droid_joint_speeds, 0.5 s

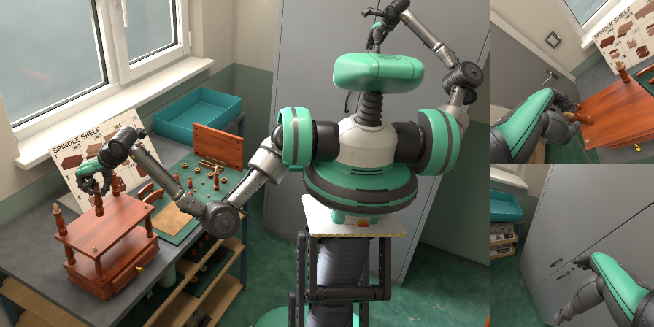R joints 113 37 -74 79 -103 94 -140, 555 -169 571, 0 0 -100, 100 0 0, 96, tips 15 -12 123, 21 106 124, 4 106 125, -13 107 122, -28 104 102. L joints -44 35 115 98 47 -99 -11, -76 748 374, -8 6 -99, -40 -92 -3, 15, tips 17 -36 122, 23 -68 124, 4 -64 123, -10 -40 66, -22 -39 60. Torso joints 365. Base. Camera -998 390 1112, 82 -4 -57, -3 -100 3

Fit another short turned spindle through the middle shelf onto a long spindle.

[0.00, 0.00, 0.00, 0.00, 0.00, 0.00, 0.00, 0.00, 0.000, 0.000, 0.000, 0.000, 0.000, 0.000, 0.000, 0.000, 0.000, 0.000, 0.000, 0.000, 0.000, 0.000, 0.000, -0.02, -0.03, 0.16, -0.36, -0.02, 0.10, -0.11, 0.99, 0.000, 0.000, 0.000, 0.000, 0.000, 0.000, 0.000, 0.000, 0.000, 0.000, 0.000, 0.000, 0.000, 0.000, 0.000, 0.000, 0.000, 0.000, 0.000]
